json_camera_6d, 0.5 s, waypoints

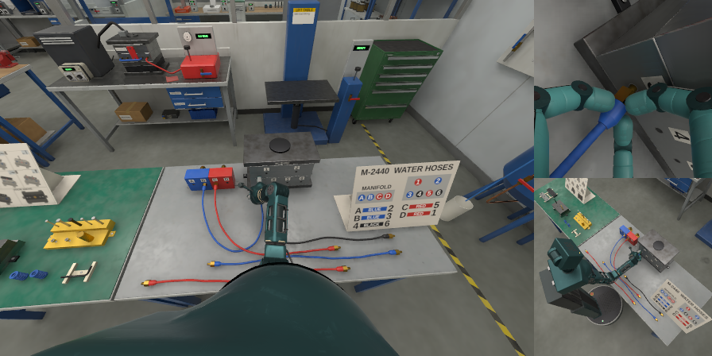R -35 46 875, -7 -19 98, 83 -55 -5, 14, tips 0 -17 136, 10 6 135, -15 9 136. Base. Camera 767, 0 -63 -78
{"arm": {"position": [-0.035, 0.046, 0.875], "rotation": [-0.548, -0.812, -0.199, 0.834, -0.550, -0.048], "gripper": 0.014, "thumb": [0.000, -0.017, 0.136], "index": [0.010, 0.006, 0.135], "middle": [-0.015, 0.009, 0.136]}, "base": [0.000, 0.000, 0.000]}

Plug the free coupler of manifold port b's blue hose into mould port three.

{"arm": {"position": [-0.037, 0.031, 0.886], "rotation": [-0.543, -0.801, -0.252, 0.837, -0.543, -0.077], "gripper": 0.000, "thumb": [0.000, -0.005, 0.127], "index": [0.006, 0.004, 0.134], "middle": [-0.001, -0.004, 0.123]}, "base": [0.000, 0.000, 0.000]}
